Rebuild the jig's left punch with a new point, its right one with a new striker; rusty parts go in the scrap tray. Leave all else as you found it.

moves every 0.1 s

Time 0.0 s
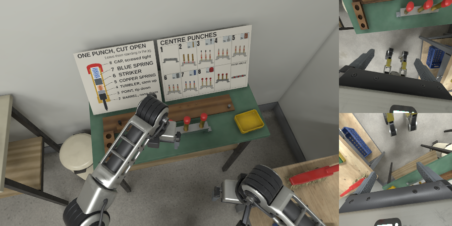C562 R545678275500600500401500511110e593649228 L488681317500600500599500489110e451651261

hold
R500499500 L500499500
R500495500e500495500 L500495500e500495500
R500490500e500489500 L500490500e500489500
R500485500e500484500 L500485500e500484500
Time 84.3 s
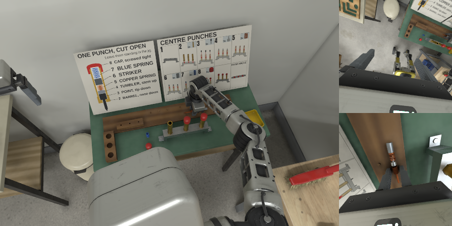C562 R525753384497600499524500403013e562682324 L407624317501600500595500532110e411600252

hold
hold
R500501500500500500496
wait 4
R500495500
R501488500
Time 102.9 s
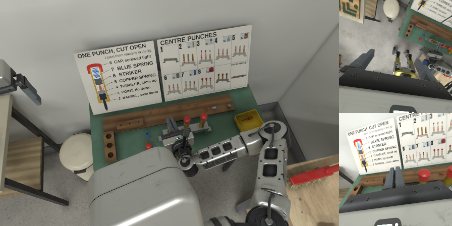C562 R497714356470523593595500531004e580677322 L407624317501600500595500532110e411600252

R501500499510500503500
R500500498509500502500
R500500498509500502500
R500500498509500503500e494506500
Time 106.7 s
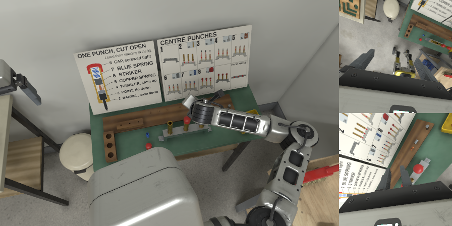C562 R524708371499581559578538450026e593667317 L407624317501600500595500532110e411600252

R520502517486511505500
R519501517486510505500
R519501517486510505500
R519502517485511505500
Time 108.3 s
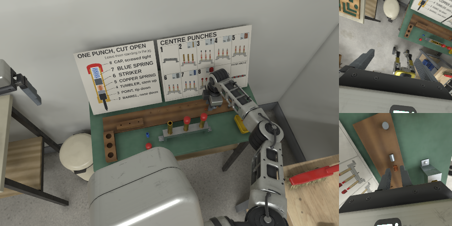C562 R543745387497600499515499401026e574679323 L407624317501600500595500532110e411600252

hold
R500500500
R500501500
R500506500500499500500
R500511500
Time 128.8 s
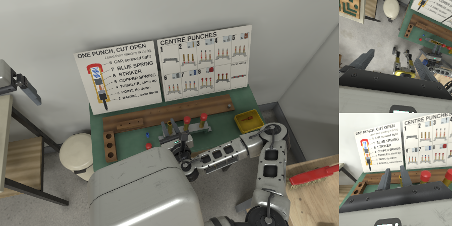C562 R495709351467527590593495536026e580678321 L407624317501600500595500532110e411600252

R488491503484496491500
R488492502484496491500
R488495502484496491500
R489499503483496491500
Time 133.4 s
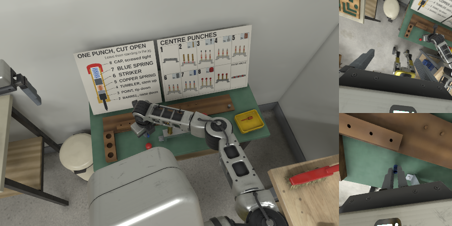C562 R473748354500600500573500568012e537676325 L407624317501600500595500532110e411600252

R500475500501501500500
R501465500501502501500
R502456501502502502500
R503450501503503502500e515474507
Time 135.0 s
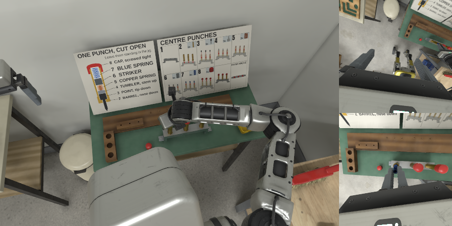C562 R499711352484594530589500546012e579660325 L407624317501600500595499532110e411600252

hold
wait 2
R500503501
R501506500
R502506499497500499500
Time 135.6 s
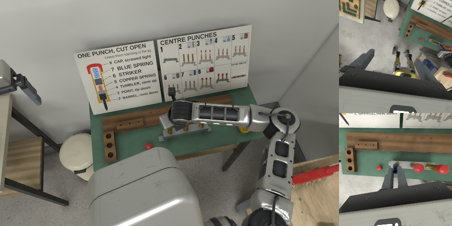C562 R499712352484594530588500547012e579661325 L407624317501600500595500532110e411600252

R501502499495500498500
R500500500493500496500
R499500501492500496500
R499500501491500496500e489493504
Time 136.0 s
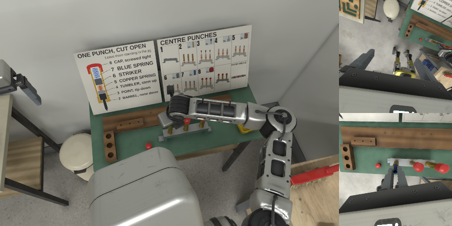C562 R499713352489597521589500546012e576660326 L407624317501600500595500532110e411600252

R499500501491500495500
R499500502491500495500
R499501502491500496500
R499500502492500496500
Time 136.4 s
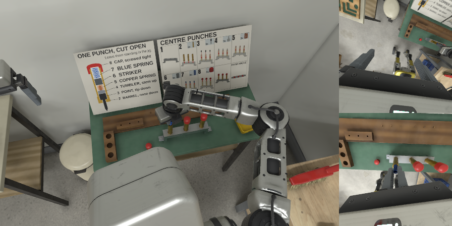C562 R499713352495599509589500546012e570658328 L407624317501600500595500532110e411600252

R499500501492500496500
R499501502495500497500
hold
hold
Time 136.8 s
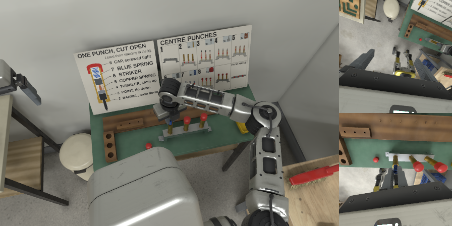C562 R498713353500600500588500547012e566659329 L407624317501600500595500532110e411600252

R500501500
hold
hold
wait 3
R500500499
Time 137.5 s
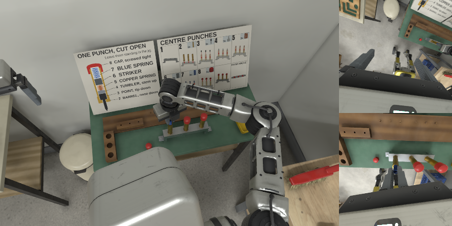C562 R498714353500600500589500546012e566659329 L407624317501600500595500532110e411600252

hold
hold
hold
R500502500
R500504500
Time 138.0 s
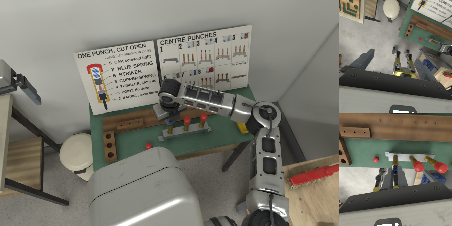C562 R498714353500600500589500546012e566659329 L407624317501600500595500532110e411600252

R500508500
R500510500
R500510500
R500507500
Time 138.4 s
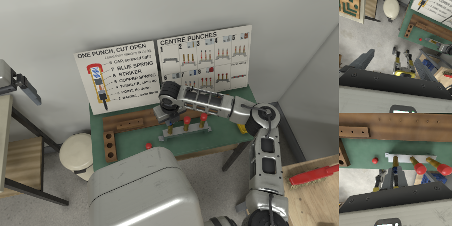C562 R498718353500600500589500546012e566661329 L407624317501600500595500532110e411600252

hold
hold
hold
R500500500500500500511
hold
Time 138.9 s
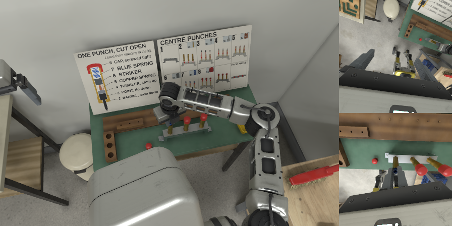C562 R498718353500600500589500547023e566661329 L407624317501600500595500532110e411600252

hold
hold
hold
hold
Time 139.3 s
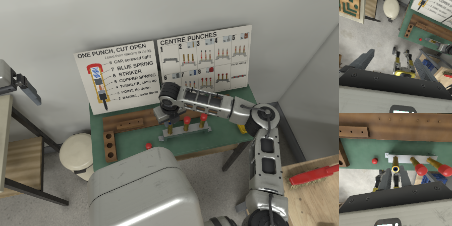C562 R498718353500600500589500547023e566661329 L407624317501600500595500532110e411600252

R500490500
R500481500500500500503
R500478500
R500482500
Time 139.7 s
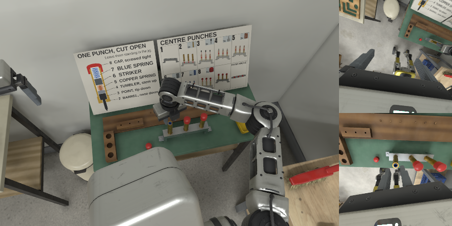C562 R498711353500600500589500546026e566658329 L407624317501600500595500532110e411600252

R500489500
hold
hold
hold
R489500494500500500516
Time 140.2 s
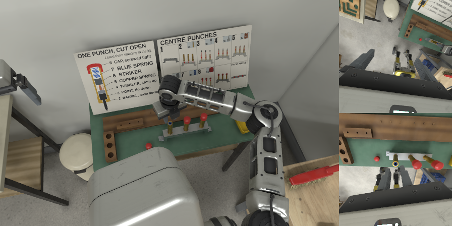C562 R498709353500600500589500546026e566657329 L407624317501600500595500532110e411600252

R476500488
R465501483
R462505482
R470519485e474505501
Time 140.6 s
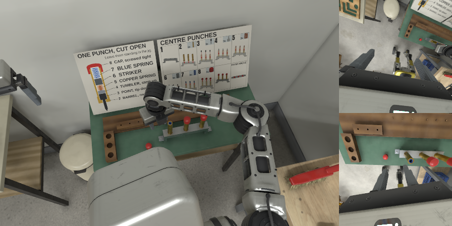C562 R485710346500600500589500547042e555658330 L407624317501600500595500532110e411600252

R480534490
R487543493
R490547494
R491548495
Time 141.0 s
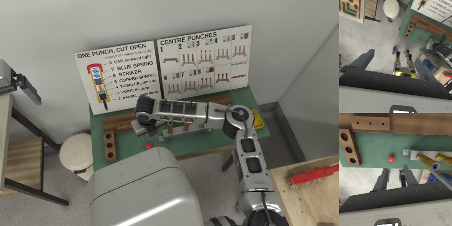C562 R478727343500600500589500546042e549666329 L407624317501600500595500532110e411600252

R491546496
R492537496
R495525497
R498512499
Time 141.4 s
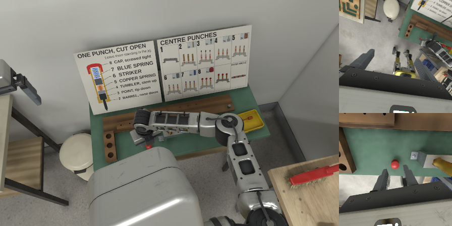C562 R475742341500600500589500546042e544674327 L407624317501600500595500532110e411600252

R500504500
hold
hold
R500507500
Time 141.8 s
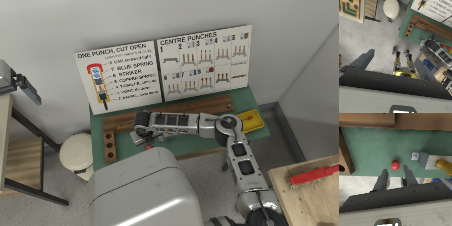C562 R475745341500600500589500546042e544675327 L407624317501600500595500532110e411600252

R500514500
R500519499
R499519499
R499515500
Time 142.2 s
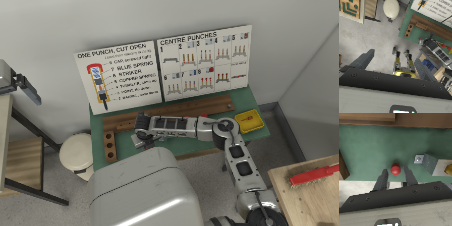C562 R475752341500600500588500547042e543678325 L407624317501600500595500532110e411600252

R500510500
R500505500
hold
hold
R500500500500500500460
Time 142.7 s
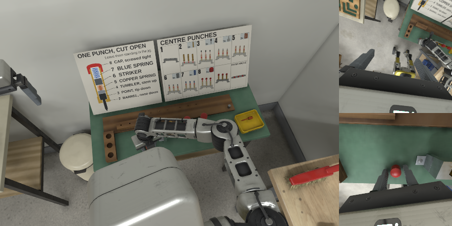C562 R475754341500600500589500546042e543680325 L407624317501600500595500532110e411600252

R500500500500500500460
R500500500500500500460
hold
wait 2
R500495500e501494502
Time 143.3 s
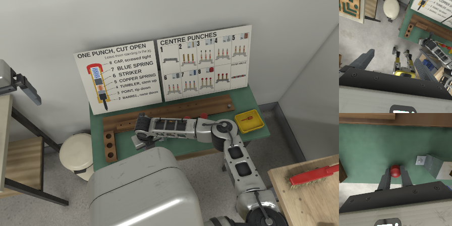C562 R475754341500600500589500546026e543680325 L407624317501600500595500532110e411600252

R501489500
R504481497501499500500
R508474492502498500500
R514468486504497500500
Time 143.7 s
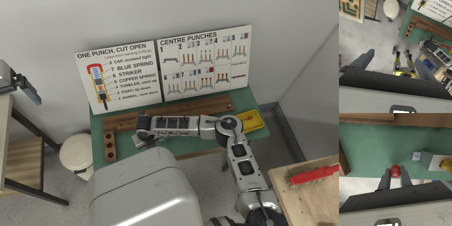C562 R476748340500600501588500547026e546675327 L407624317501600500595499532110e411600252

R521466481505495500500
R525464483506494500500
R527464491508493500500
R528465503509491500500
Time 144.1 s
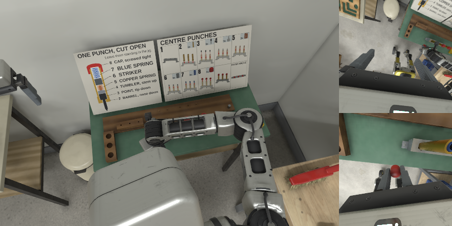C562 R487731333498599512583495555026e559667329 L407624317501600500595499532110e411600252

R528466515510490500500
R523468527509492500500e528478497
R517471535508493500500e520479497
R511477536507494500500
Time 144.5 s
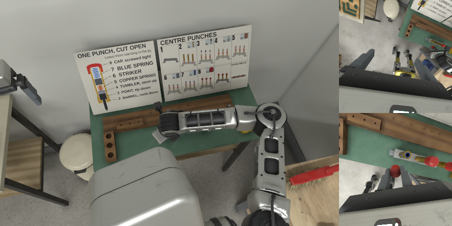C562 R496718343495597525576487564026e571658328 L407624317501600500595499532110e411600252

R508484532506495501500
R505495520
R502506507
R500508501
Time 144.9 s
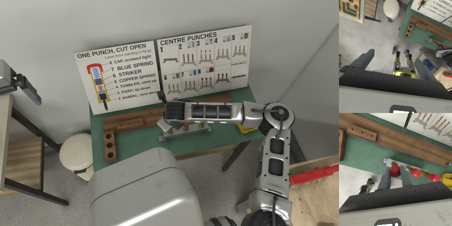C562 R499715352493595530573485567026e574657327 L407624317501600500595500532110e411600252

hold
hold
hold
R500503499
R500506499
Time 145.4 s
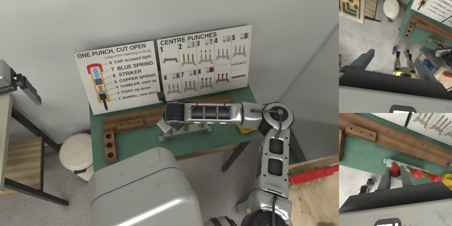C562 R499716352493595530573485566026e574657327 L407624317501600500595500532110e411600252

R500505501501499499500
R500502503
R499500503500500500500
R499500503
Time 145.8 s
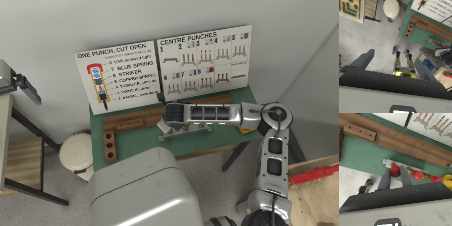C562 R499717353494595531572483567026e573658327 L407624317501600500595500532110e411600252

R499500502495500499500
R500501501490500498500
R500501501488500498500
R500501501487500497500
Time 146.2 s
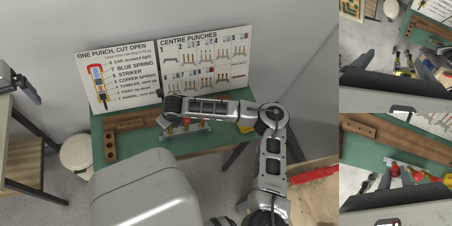C562 R498718354496598519572490568026e571658328 L407624317501600500595500532110e411600252

R500501501486500497500
R500502500486500497500
R500502499491500498500
R500502498
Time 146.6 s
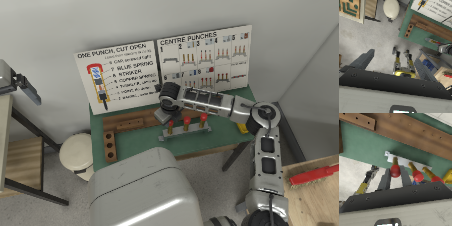C562 R498718354500600500572500569026e566659329 L407624317501600500595500532110e411600252

hold
R501501499
hold
hold
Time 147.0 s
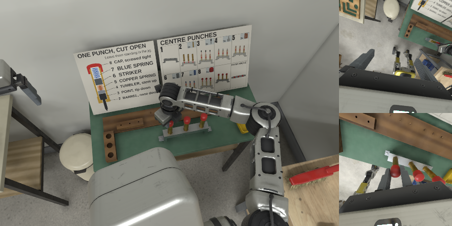C562 R498719353500600500572500569026e566659329 L407624317501600500595500532110e411600252

R500503500
R500505500
hold
hold
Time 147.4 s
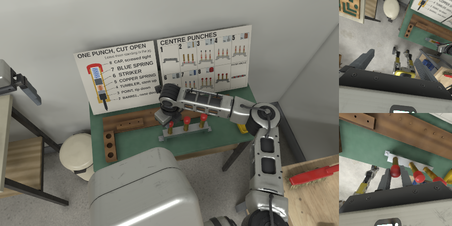C562 R498720353500600500572500569026e566660329 L407624317501600500595500532110e411600252

hold
R500501500500523500500
R500501500500546500500e500498500
R500501500500554500500
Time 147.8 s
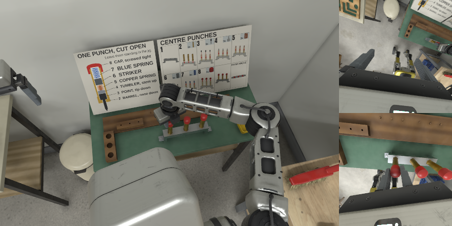C562 R498720353500600500591500542026e566660329 L407624317501600500595500532110e411600252

R500501500500555500500
R500501500500555500500
R500501500500555500500
R500501500500555500500e500498500
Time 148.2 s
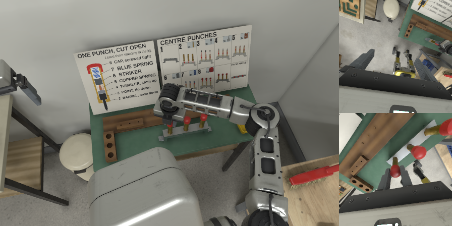C562 R498720353500600500593500463026e566661329 L407624317501600500595500532110e411600252

R500500500500555500500
R500500500500555500500
R500500500500555500500
R501500500500555500500
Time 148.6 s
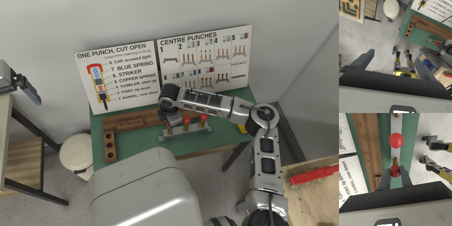C562 R498720353500600500537500407026e566661329 L407624317501600500595500532110e411600252

R501500500500555500500e500500500
R501500500500556500500
R500500500500556500500
R500500500500555500500e500499500
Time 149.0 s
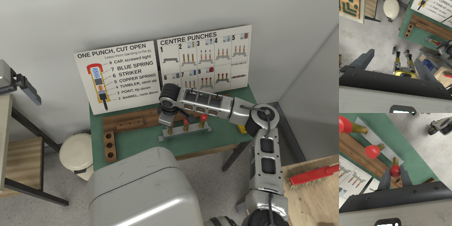C562 R498720353500600500456500410026e566662328 L407624317501600500595500532110e411600252

R500500500500555500500
R500500500500555500500
R500500499500555500500
R500500499500555500500
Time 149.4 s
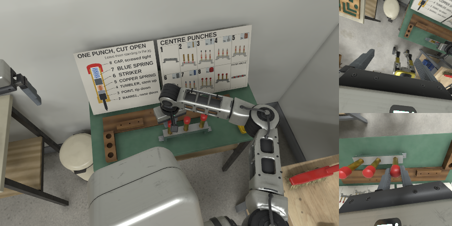C562 R498720353500600500405500470026e566662328 L407624317501600500595500532110e411600252

R501500500500555500500e500500500
R501500500499555500500
R500500500499555500500
R500500499500555499500e499501500
